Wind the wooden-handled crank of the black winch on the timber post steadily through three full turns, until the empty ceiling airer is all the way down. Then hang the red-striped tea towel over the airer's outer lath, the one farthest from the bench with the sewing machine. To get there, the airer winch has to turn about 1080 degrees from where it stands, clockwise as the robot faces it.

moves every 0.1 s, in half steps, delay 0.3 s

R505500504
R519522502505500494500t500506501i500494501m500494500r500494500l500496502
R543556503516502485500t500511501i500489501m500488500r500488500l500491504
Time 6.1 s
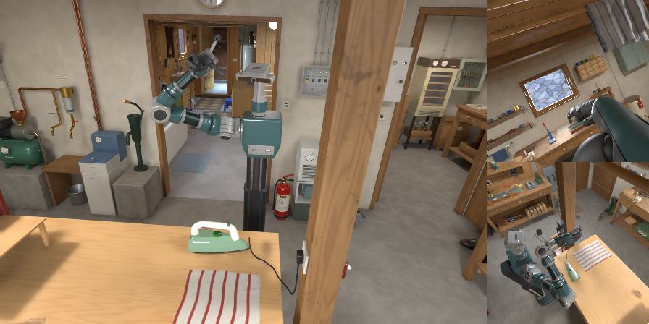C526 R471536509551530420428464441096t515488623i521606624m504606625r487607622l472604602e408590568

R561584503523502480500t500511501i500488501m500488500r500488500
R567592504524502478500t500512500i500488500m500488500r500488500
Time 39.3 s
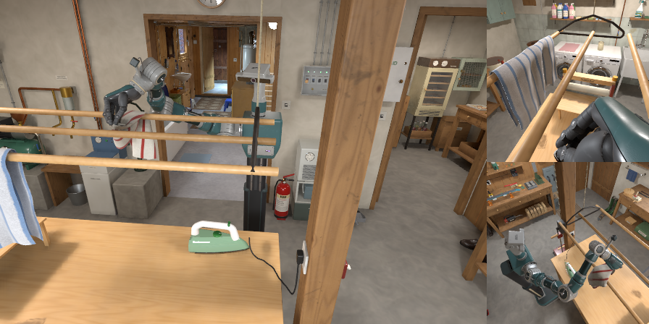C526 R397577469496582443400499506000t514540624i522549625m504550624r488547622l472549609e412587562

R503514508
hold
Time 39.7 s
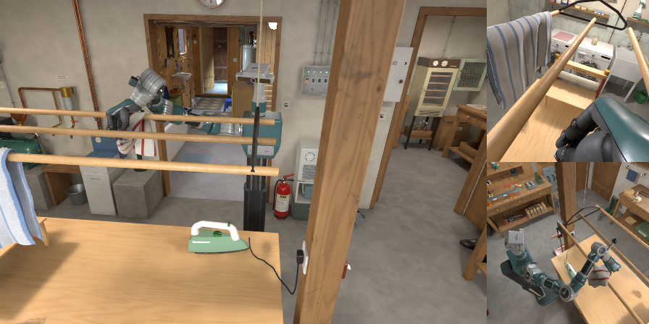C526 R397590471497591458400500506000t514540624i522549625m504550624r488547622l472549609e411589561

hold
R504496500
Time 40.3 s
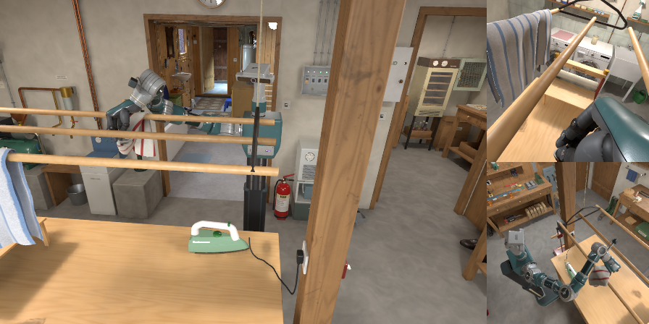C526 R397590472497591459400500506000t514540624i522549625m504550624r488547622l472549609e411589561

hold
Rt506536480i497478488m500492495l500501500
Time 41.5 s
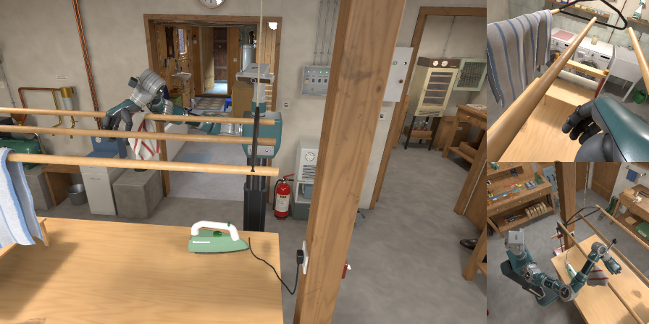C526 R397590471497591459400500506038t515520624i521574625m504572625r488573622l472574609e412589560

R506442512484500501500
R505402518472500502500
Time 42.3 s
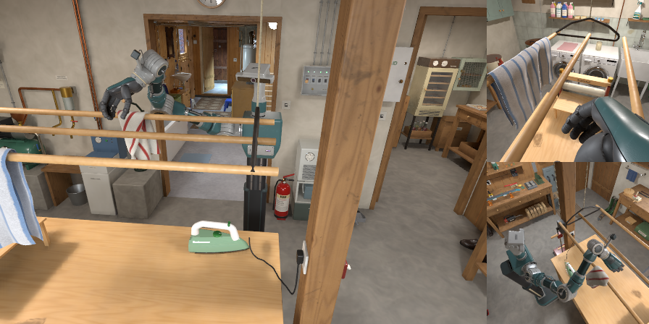C526 R398567475496580440400500506038t515520624i521573626m504573625r488574622l472576609e413584563

R507452599475500501500
R509462611477500502500
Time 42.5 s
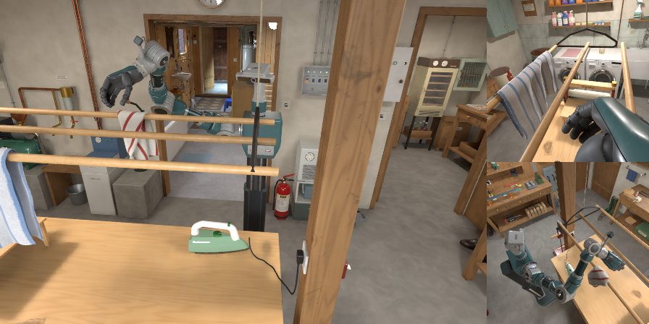C526 R398557478496573432400500506038t515520624i521573626m504573625r488574622l472576609e412581567

R510468616479500501500
R511470619479500501500
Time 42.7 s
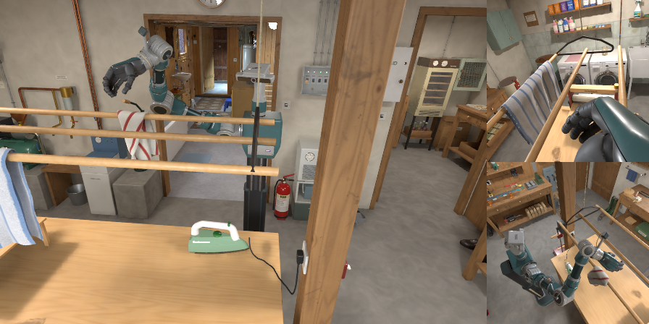C526 R398550485495566425400500506038t515520624i521573626m504573625r488574622l472576609e410582571

R512472617479500501500
R509474605482500500500
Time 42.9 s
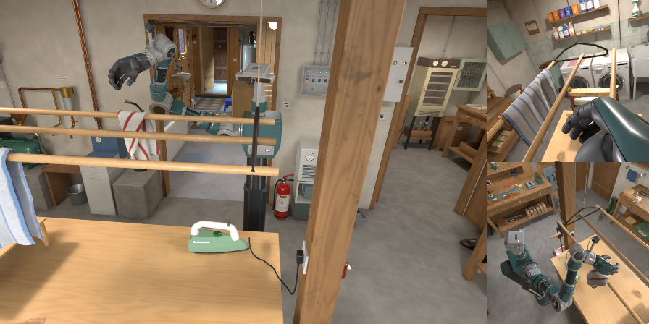C526 R399546496495559419400500506038t515520624i521573626m504573625r488574622l472576609e407585577

R507484563489500499500
hold
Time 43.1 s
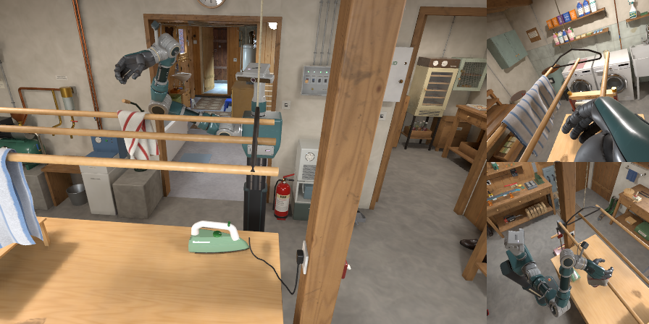C526 R400543508494553415400500506038t515520624i521573626m504573625r488574622l472576609e404588583

hold
R504500495502500501500
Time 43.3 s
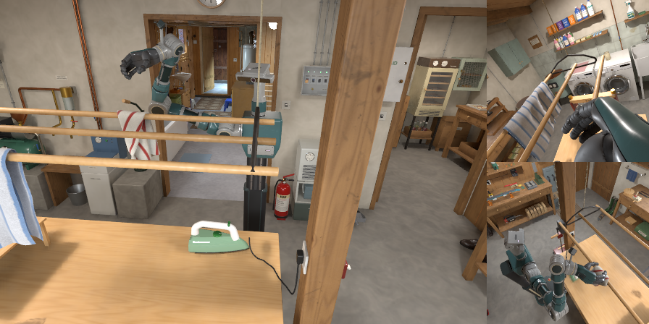C526 R400540519494547412400500507038t515520624i521573626m504573625r488574622l472576609e403591587

hold
R503498504
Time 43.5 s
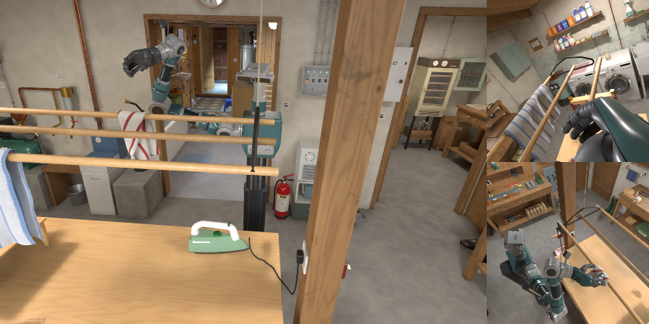C526 R401539522494545411400500507038t515520624i521573626m504573625r488574622l472576609e402592588

hold
hold
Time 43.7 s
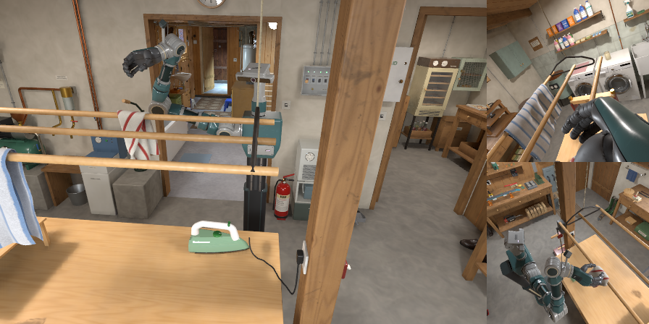C526 R401539521494545411400500506038t515520624i521573626m504573625r488574622l472576609e402591588

hold
hold
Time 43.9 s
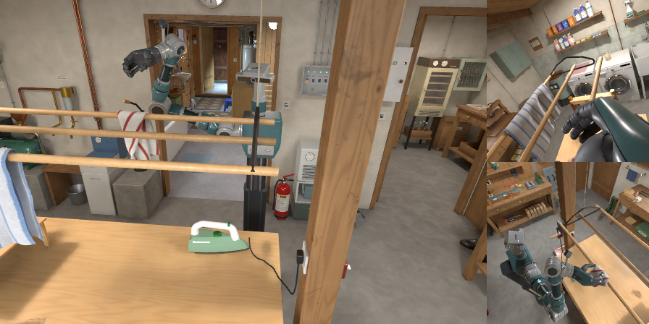C526 R401539521494545411400500506038t515520624i521573626m504573625r488574622l472576609e402591588

hold
hold
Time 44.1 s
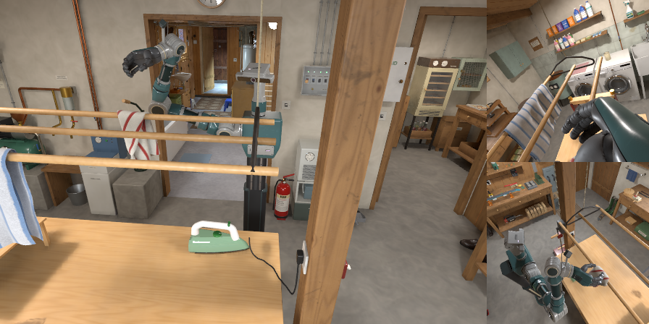C526 R401539521494545411400500507038t515520624i521573626m504573625r488574622l472576609e402591588

hold
hold
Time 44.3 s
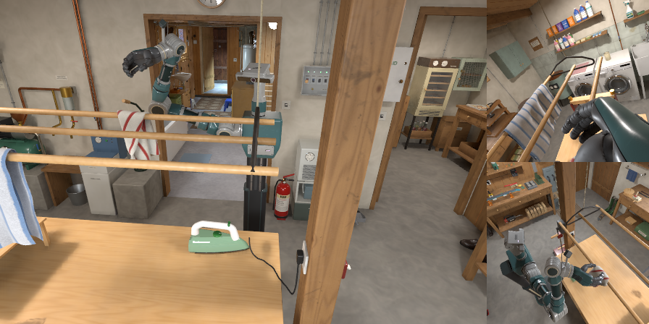C526 R401539521494545411400500507038t515520624i521573626m504573625r488574622l472576609e402591588

hold
hold
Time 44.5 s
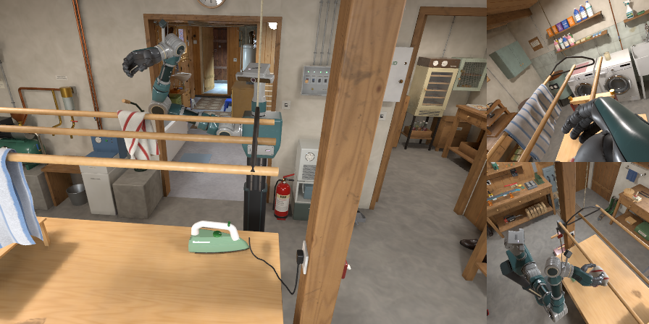C526 R401539521494545411400500507038t515520624i521573626m504573625r488574622l472576609e402591588

hold
hold
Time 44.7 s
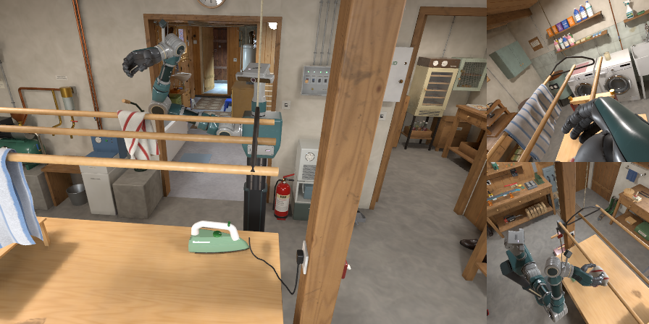C526 R401539521494545411400500507038t515520624i521573626m504573625r488574622l472576609e402591588

done
